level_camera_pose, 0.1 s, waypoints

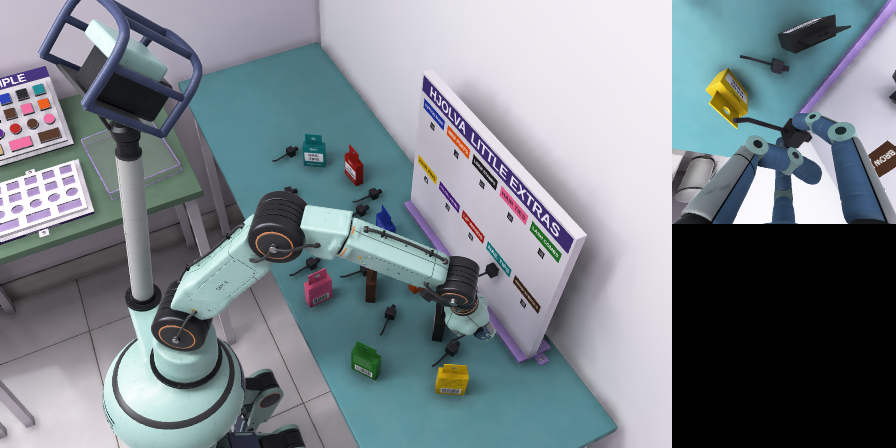R 268 1247 739, 25 96 14, 83 -29 47, 29, tips 0 28 102, 18 9 147, -17 9 147. Base. Camera 2231, -2 76 64, 100 2 0
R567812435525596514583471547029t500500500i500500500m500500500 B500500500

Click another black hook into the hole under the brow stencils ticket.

R583813446527595514586470542015t500500499i488498495m512498495
